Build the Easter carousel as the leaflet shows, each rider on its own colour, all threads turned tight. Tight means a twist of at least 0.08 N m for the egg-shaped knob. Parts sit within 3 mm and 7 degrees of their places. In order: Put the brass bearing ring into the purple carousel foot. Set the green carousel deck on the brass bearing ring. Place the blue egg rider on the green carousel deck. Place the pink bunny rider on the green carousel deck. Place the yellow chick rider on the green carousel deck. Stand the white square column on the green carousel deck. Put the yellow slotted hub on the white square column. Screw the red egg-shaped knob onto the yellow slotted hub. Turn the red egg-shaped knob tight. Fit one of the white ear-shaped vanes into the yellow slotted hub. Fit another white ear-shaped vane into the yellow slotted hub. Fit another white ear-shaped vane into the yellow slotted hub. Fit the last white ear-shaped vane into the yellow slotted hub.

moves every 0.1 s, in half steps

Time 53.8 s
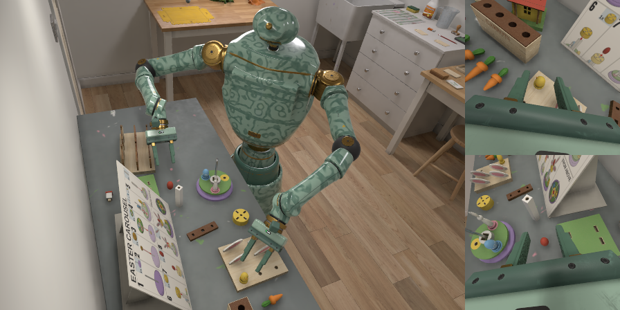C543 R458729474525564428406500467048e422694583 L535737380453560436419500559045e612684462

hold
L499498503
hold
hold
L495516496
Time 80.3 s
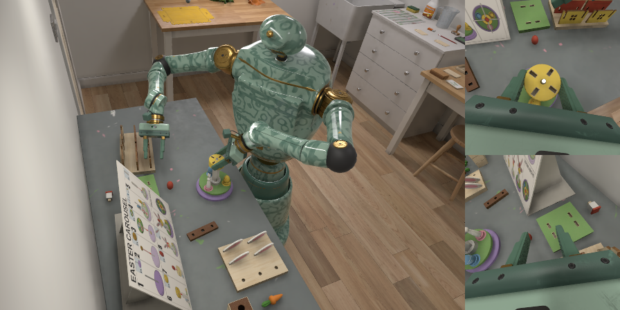C543 R446729480506564424400500492048e438694595 L503724477433574507511500599058e593662428

L501514502
hold
L503502501
hold
hold
L500500500500500500500
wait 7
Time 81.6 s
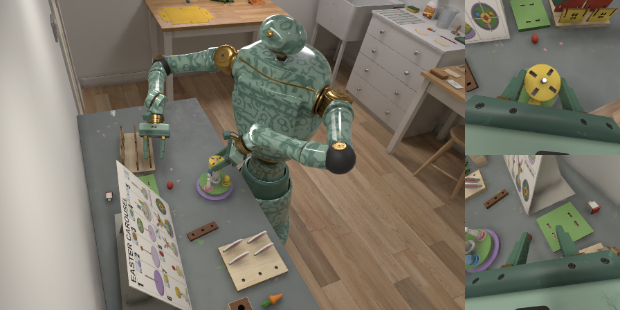C543 R446729480506564424400500492048e438694595 L503725477433574507511501599058e593664428

R507504496508492503500 L500500500500500500520
R513508495516482505500 L500496500
R516508492519476506500 L500482500
R519508493522474507500 L503464501
R519508493523474509500 L502444499
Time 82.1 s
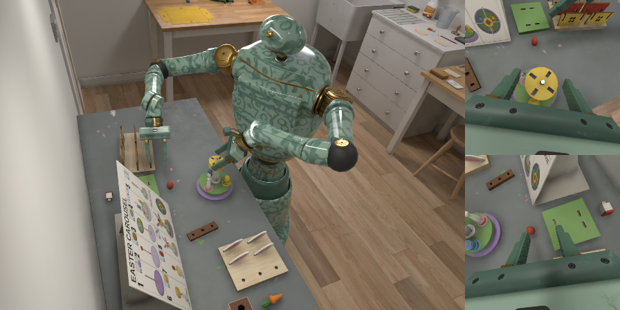C543 R450731478515576437404497473048e436694587 L503720477433574507511500599078e593661428

R519508493523476509500 L499432494
R519508493522476507500 L497440477501500502500e526458502
R517508493522474507507 L497460459500500504500e534474500
R517508493521474510500 L493488438501500506500e540498495
R517508493520474512500 L492514423501500506500
